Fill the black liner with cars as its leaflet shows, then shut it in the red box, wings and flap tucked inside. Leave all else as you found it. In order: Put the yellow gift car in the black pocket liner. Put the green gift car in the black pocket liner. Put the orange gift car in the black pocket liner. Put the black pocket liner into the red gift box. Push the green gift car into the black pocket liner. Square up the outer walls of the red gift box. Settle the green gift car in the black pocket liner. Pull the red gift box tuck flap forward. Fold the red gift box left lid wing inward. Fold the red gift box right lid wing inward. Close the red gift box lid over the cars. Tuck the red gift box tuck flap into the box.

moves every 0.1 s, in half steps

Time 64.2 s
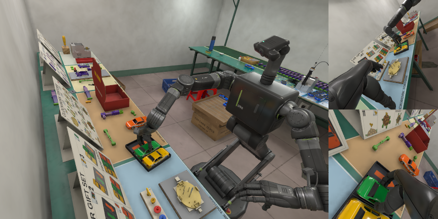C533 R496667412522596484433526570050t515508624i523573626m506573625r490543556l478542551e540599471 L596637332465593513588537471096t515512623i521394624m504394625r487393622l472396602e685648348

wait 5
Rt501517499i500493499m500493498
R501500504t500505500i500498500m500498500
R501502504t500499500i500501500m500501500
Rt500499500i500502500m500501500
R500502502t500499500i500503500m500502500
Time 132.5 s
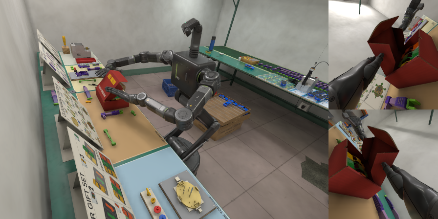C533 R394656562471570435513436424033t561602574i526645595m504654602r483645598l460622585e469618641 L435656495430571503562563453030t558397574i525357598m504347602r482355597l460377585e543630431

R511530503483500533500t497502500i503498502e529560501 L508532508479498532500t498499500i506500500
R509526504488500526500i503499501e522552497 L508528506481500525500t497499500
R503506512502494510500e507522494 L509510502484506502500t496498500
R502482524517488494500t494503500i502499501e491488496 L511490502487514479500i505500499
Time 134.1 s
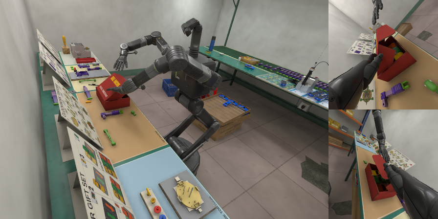C533 R431638586507594466495466406029t555604574i527643597m504654602r483645598l460622585e490578658 L441651493473596501557517420030t555396574i528355592m504347602r482355597l460377585e523559456

R587512469501508485500e544506522 Lt501500500i500502504
R574522449499506488500e527520516 Li500503504
R567530438500504490500e513530513 Li500503504
R562530440498504492500e504528507 Li500502502
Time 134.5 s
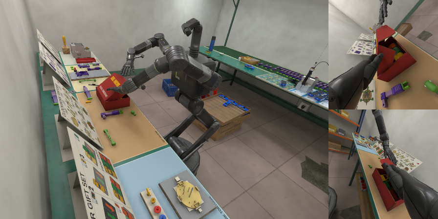C533 R450644575515592465487467407029t556604574i527643597m504654602r483645598l460622585e497581662 L441651493473596501557517420030t556396574i527355594m504347602r482355597l460377585e523559456

R548522451499502496500e499518502 Lt501500500i500504505
R535514467500502498500 Li501502503
R517506484 Lt499500500i501501502
R505500495 Li501503504
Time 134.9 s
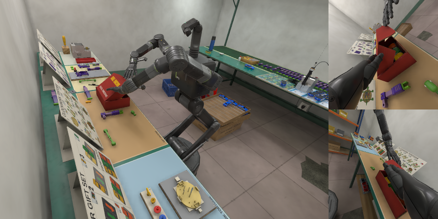C533 R455646570516592464485467407029t556604574i527643597m504654602r483645598l460622585e497583662 L441651493473596501557517420030t556396574i526355595m504347602r482355597l460377585e523559456

Li501504504
R501498498 Li502504505
hold
hold
hold
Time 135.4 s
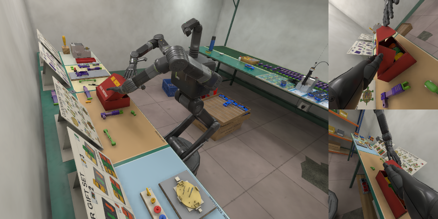C533 R455646569516592464485467407029t556604574i527643597m504654602r483645598l460622585e497583662 L441651493473596501557517420030t555396574i527356596m504347602r482355597l460377585e523559456

Li502503503
hold
R500498498
Li501504504
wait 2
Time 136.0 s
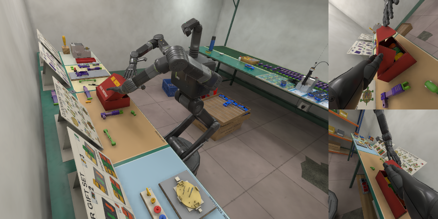C533 R455647569516592464485466407029t556604574i527643597m504654602r483645598l460622585e497583662 L441651494473596501557517420029t555396574i527356596m504347602r482355597l460377585e523559456

R502516493501498498500 L505502505498498499500e500502498
R500534490501496498500 L508502508i501504504
R492546483 L508504508i502504504
R485550479 L508506506i502502503
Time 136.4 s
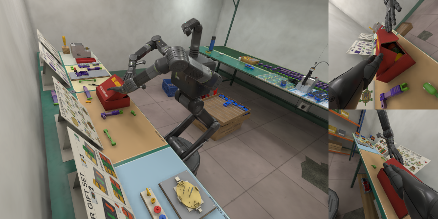C533 R454654567517592465486467407029t556604574i527643597m504654602r483645598l461623585e492586661 L442651495474596501558516420028t555396574i526359599m504347602r482355597l460377585e523559455

R482550478 L509508504500500498500i502501502
R481542480l499500500 L509508504500498498500i502500501e499506496
R486536483l498500500 L512512505497498497500i501501501e498506499
R491532490 L514516505497498495500i501502502
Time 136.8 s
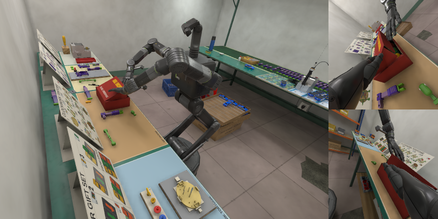C533 R451663563517592465486467407029t556604574i527643597m504654602r483645598l462623586e485593658 L444654496475597499560515421028t555396574i526359600m504347602r482355597l460377585e524561453

R504524499 L516520506494496493500i502501500
R513516509l497500499 L516524508494494491500
R522502523l497501498 L516524508494496491500i503501500
R524488539l497502497 L516526506494498493500i503501501
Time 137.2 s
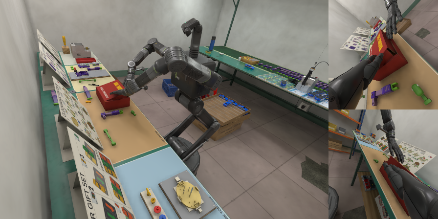C533 R454666567517592465486467407029t556604574i527643597m504654602r483645598l460622586e486592658 L447659498481598496564509423029t555396574i526357597m504347602r482355597l460377585e522560456

R512474557l497501498 L512524505494498493500
R496466569l500501500 L509520504494496493500i504501501
R483462574l501500500e545480518 L507516502495498495500i504502502e490502517
R474458572e541496517 L507516502495498495500e491506513
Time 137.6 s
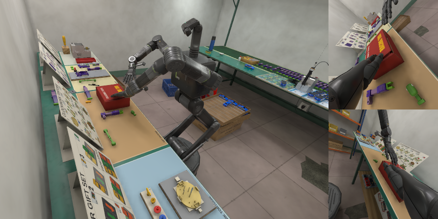C533 R452659582517592465486467407029t556604574i527643597m504654602r483645598l459623585e495586662 L449663498484599493566505425030t555396574i527356596m504346601r482355597l460377585e520561459

R470462565l501500500e530504511 L504514501i503502503e491504514
R473470550 L504510499497500497500i501503503e493500514
R482482527 Li501502502m501501502
R494492508
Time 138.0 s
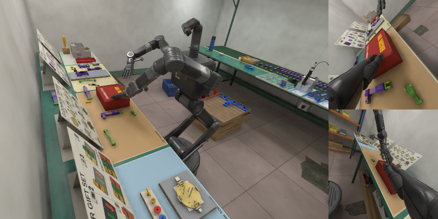C533 R447654591517592465486467407029t556604574i527643597m504654602r483645598l460623585e499586664 L449664498485599492567504426030t555396574i528356596m503345600r482355597l460377585e520562459

Li500502503m502503503
L502504500i500503504m502503504
Lm502503503
Li500503503m502503504
R498496500 L502502500m502502502
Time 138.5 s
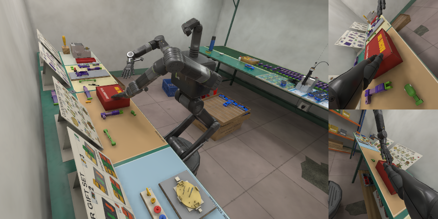C533 R447654591517592465486467407029t556604574i527643597m504654602r483645598l460623585e499586664 L449664499485599493567505426030t555396574i528357597m503345600r482355597l460377585e520562458

R491492514 L503486497m503503504
R482484529 L506468492i500502503m503503503
R474476543 L513448485i499500501e522456507
R468472553 L525436475i499499498m499499499
